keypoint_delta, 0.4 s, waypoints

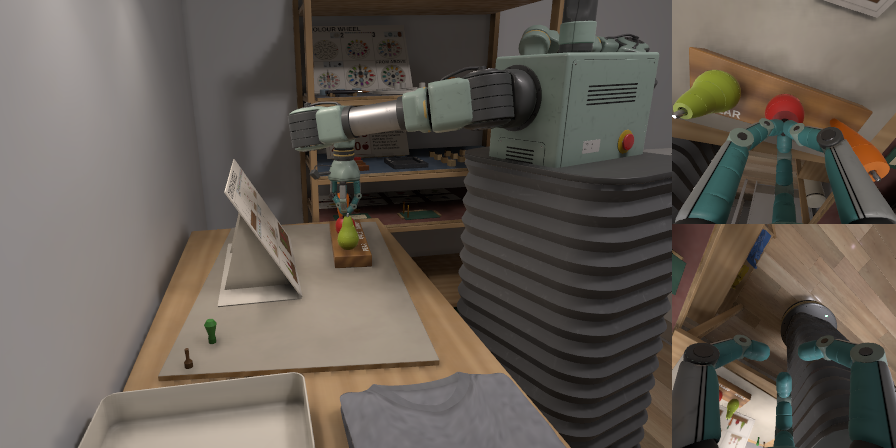R 563 167 1415, 0 100 0, 30 0 -95, 35, tips 0 -26 132, 22 13 132, -22 13 133. L 16 378 1319, 0 100 0, -79 0 61, 0, tips 0 7 146, 6 -4 147, -9 -5 147. Base. Camera 1306, -1 30 95, 100 3 0

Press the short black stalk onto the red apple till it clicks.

R499500501502500495499500503t500501500i501499500m500500500 L499499500486499511514499489t500482489i475514481m525514481 B500500500
